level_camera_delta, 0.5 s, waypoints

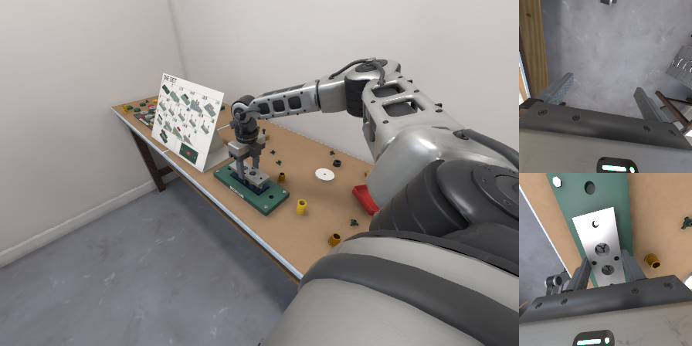R -36 411 500, 1 100 0, 70 0 72, 54. L -424 123 66, 0 100 0, -70 0 -72, 110. Base. Head -46 40. Camera 1266, 0 64 76, 100 0 0

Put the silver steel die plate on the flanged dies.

R498501499500500500490 L500500499 B500500500 E500500
